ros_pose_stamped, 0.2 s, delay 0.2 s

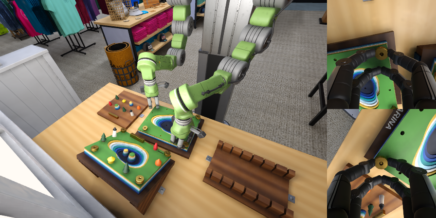R 443 -174 66, 2 -2 -100, 74 68 0, 17, tips 18 -17 146, 18 17 146, -18 5 143, -18 -5 142. L 571 70 66, -1 -4 -100, 99 -13 0, 17, tips 19 16 146, 18 -17 147, -18 -5 142, -18 5 142. Base. Camera 873 235 622, -55 -44 -71, -54 83 -10
right_pose: {position: {x: 0.4434, y: -0.1738, z: 0.0656}, orientation: {x: 0.401, y: 0.916, z: -0.007, w: 0.014}}
right_gripper: {position: 0.0174}
right_thumb: {thumb_x: 0.0178, thumb_y: -0.0167, thumb_z: 0.1463}
right_index: {index_x: 0.0184, index_y: 0.0167, index_z: 0.1465}
right_middle: {middle_x: -0.0184, middle_y: 0.0049, middle_z: 0.1425}
right_ring: {ring_x: -0.0184, ring_y: -0.0049, ring_z: 0.1424}
left_pose: {position: {x: 0.5709, y: 0.0703, z: 0.0663}, orientation: {x: 0.750, y: 0.661, z: -0.016, w: 0.011}}
left_gripper: {position: 0.0175}
left_thumb: {thumb_x: 0.0190, thumb_y: 0.0163, thumb_z: 0.1463}
left_index: {index_x: 0.0184, index_y: -0.0172, index_z: 0.1466}
left_middle: {middle_x: -0.0184, middle_y: -0.0052, middle_z: 0.1422}
left_ring: {ring_x: -0.0184, ring_y: 0.0047, ring_z: 0.1422}
base: {forward: 0.0000, left: 0.0000, turn_left: 0.000}

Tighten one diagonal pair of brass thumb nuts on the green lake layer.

right_pose: {position: {x: 0.4404, y: -0.1764, z: 0.0660}, orientation: {x: 0.510, y: 0.860, z: -0.007, w: 0.015}}
right_gripper: {position: 0.0028}
right_thumb: {thumb_x: 0.0185, thumb_y: 0.0107, thumb_z: 0.1316}
right_index: {index_x: 0.0184, index_y: -0.0207, index_z: 0.1250}
right_middle: {middle_x: -0.0184, middle_y: -0.0201, middle_z: 0.1265}
right_ring: {ring_x: -0.0184, ring_y: 0.0201, ring_z: 0.1264}
left_pose: {position: {x: 0.5665, y: 0.0708, z: 0.0665}, orientation: {x: 0.825, y: 0.565, z: -0.015, w: 0.013}}
left_gripper: {position: 0.0029}
left_thumb: {thumb_x: 0.0183, thumb_y: -0.0107, thumb_z: 0.1322}
left_index: {index_x: 0.0184, index_y: 0.0211, index_z: 0.1252}
left_middle: {middle_x: -0.0184, middle_y: 0.0178, middle_z: 0.1282}
left_ring: {ring_x: -0.0184, ring_y: -0.0187, ring_z: 0.1278}
base: {forward: -0.0002, left: -0.0001, turn_left: 0.000}
